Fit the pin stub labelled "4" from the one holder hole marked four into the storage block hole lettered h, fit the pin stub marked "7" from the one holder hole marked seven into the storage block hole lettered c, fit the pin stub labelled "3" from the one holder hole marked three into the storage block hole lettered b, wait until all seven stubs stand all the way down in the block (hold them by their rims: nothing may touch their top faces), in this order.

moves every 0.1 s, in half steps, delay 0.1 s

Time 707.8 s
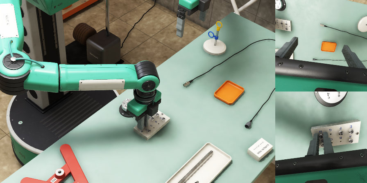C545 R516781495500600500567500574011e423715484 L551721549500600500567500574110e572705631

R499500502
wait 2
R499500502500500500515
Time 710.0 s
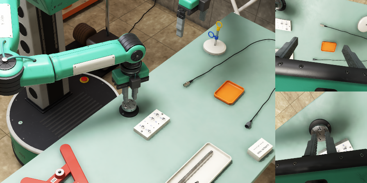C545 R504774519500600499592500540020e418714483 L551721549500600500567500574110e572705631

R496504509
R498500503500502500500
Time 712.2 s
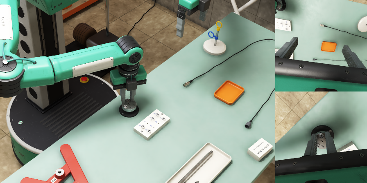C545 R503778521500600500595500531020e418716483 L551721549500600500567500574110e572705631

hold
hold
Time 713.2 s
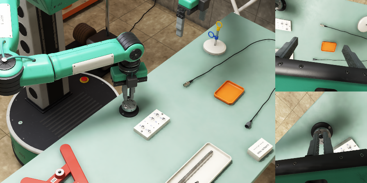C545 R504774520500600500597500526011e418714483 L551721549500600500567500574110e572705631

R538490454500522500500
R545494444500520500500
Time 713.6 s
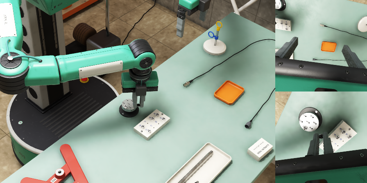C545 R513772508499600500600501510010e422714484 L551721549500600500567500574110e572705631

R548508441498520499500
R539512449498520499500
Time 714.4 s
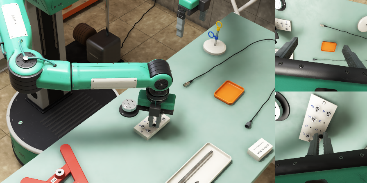C545 R525777493500600500599500483010e432716487 L551721549500600500567500574110e572705631

R499500509
R501504513
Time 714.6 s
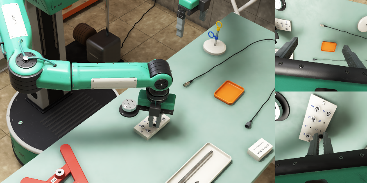C545 R525777494500600500599500483010e432716487 L551721549500600500567500574110e572705631

R500506510
R499506504
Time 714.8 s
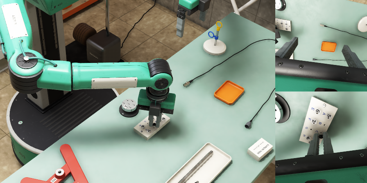C545 R525778495500600500599500483010e432716487 L551721549500600500567500574110e572705631

R499506502
R499506502
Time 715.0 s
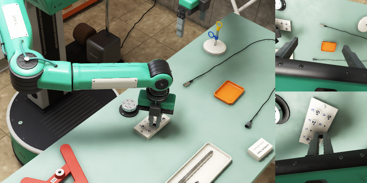C545 R525779495500600500599500483010e432716487 L551721549500600500567500574110e572705631

R499504502
R499504502
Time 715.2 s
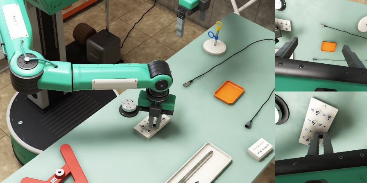C545 R525780495500600500599500483010e432717487 L551721549500600500567500574110e572705631

hold
hold
hold
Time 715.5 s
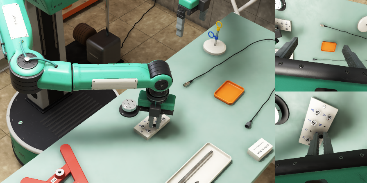C545 R525780495500600500599500483010e432717487 L551721549500600500567500574110e572705631

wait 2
R496504502
R498504503
R500502503
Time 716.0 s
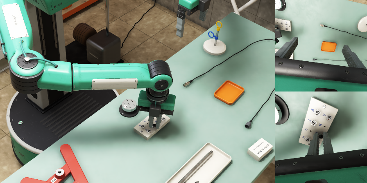C545 R525780495500600499599500483010e432717487 L551721549500600500567500574110e572705631

hold
R500502500
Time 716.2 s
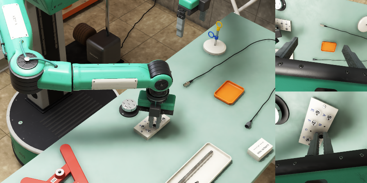C545 R525780495500600499599500483010e432717487 L551721549500600500567500574110e572705631

R498504499
R496502499
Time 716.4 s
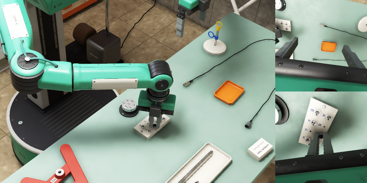C545 R525780495500600500599500483010e433717487 L551721549500600500567500574110e572705631

hold
R493502500500500500500
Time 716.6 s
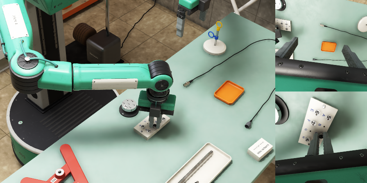C545 R525780495500600500599500484010e432717487 L551721549500600500567500574110e572705631

R493502503
hold
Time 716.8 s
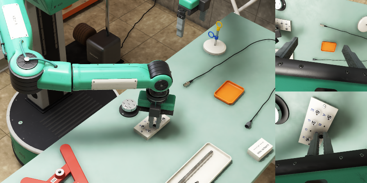C545 R525780495500600500599500484010e432717487 L551721549500600500567500574110e572705631

R499502502
R499504502
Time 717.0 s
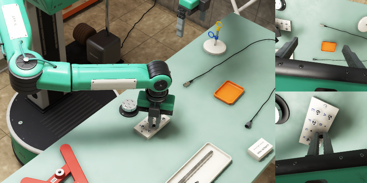C545 R525780495500600500599500483010e432717487 L551721549500600500567500574110e572705631

hold
R499500502
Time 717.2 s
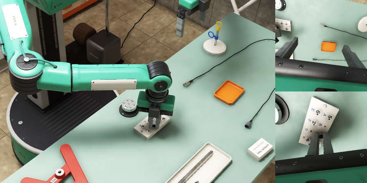C545 R525780495500600500599500484010e432717487 L551721549500600500567500574110e572705631

R499500502
R499502502
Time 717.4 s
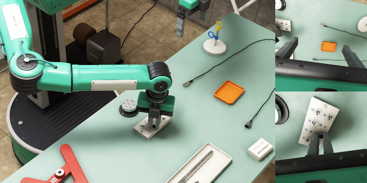C545 R525781495500600500599500484010e432717487 L551721549500600500567500574110e572705631

R499504502
R499504502501500498500
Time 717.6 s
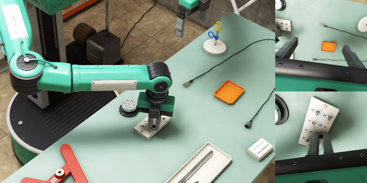C545 R525781495500600500599500484010e432717487 L551721549500600500567500574110e572705631

hold
R499506502
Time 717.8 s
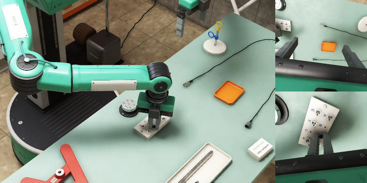C545 R525781495500600500599500484010e432718487 L551721549500600500567500574110e572705631

R499504502
hold
hold
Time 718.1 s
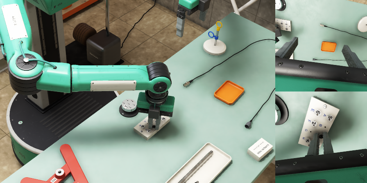C545 R525781495501600500599499484010e431718487 L551721549500600500567500574110e572705631

R499502502
R499498502
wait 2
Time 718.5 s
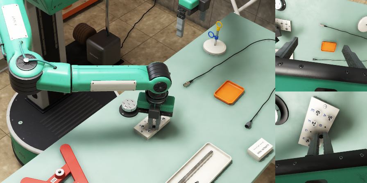C545 R525781495500600500599500484010e431718487 L551721549500600500567500574110e572705631

hold
hold
R499498502500500500515
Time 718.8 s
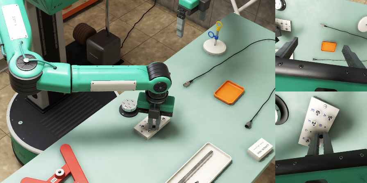C545 R525781495501600500599500484010e431718487 L551721549500600500567500574110e572705631

R499498502500500500509
hold
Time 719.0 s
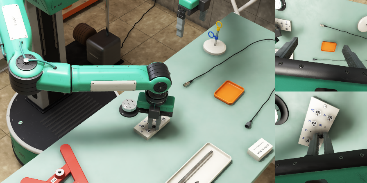C545 R525781495500600500599500484023e431718487 L551721549500600500567500574110e572705631

hold
hold
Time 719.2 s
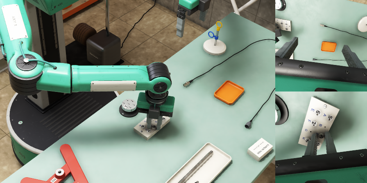C545 R525781495500600501599500484019e431718487 L551721549500600500567500574110e572705631

R499496502
R499492502
R499486502
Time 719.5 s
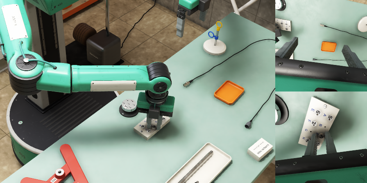C545 R525781495500600500599500484019e431718487 L551721549500600500567500574110e572705631

R499480502
R493476507500504500500
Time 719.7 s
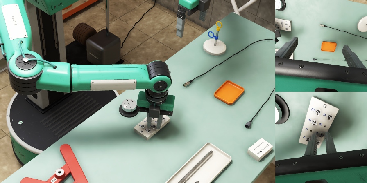C545 R525779495501600500599500484019e431717487 L551721549500600500567500574110e572705631

R485474514500512500500
R471476526500516500500
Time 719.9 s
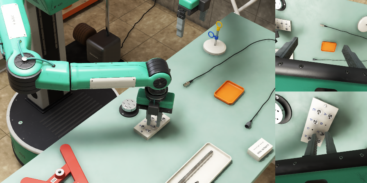C545 R524777496501600501598500481019e431716486 L551721549500600500567500574110e572705631

R455480539500516500500
R439486550500516500500
